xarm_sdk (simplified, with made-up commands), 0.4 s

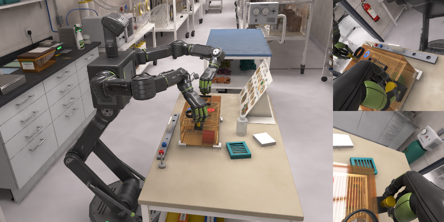R 493 -172 996, 0 1 -100, 83 -55 -1, 14, tips -1 34 121, 22 57 123, 6 69 125, -12 61 122, -27 62 110. L 499 176 996, 0 -2 -100, 52 85 -2, 11, tips 30 -38 121, 19 -69 126, 2 -60 123, -12 -60 122, -28 -63 109. Base. Camera 607 -1460 1665, -19 88 -44, 98 18 -5
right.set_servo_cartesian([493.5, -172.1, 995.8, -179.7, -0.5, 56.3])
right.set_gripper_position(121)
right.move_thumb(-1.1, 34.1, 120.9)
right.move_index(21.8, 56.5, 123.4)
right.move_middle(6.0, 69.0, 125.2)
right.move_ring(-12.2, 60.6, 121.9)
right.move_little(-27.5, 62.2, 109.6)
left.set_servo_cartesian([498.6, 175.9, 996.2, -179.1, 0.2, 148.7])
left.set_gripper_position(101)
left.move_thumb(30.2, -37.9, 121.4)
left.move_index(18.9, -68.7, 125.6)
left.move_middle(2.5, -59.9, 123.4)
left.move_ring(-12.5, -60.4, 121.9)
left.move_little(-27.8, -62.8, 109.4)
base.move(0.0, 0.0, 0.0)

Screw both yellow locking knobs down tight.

right.set_servo_cartesian([492.3, -176.8, 997.6, -179.8, 0.0, 45.5])
right.set_gripper_position(0)
right.move_thumb(28.2, 75.2, 97.3)
right.move_index(19.8, 42.6, 117.4)
right.move_middle(4.9, 50.5, 118.2)
right.move_ring(-12.2, 60.2, 121.8)
right.move_little(-27.4, 62.1, 109.6)
left.set_servo_cartesian([496.5, 177.1, 997.9, -179.8, -0.3, 140.7])
left.set_gripper_position(2)
left.move_thumb(8.5, -52.0, 115.0)
left.move_index(20.8, -50.2, 120.2)
left.move_middle(4.5, -58.9, 122.4)
left.move_ring(-12.5, -60.3, 122.0)
left.move_little(-27.7, -62.8, 109.4)
base.move(-0.1, -0.1, 0.0)
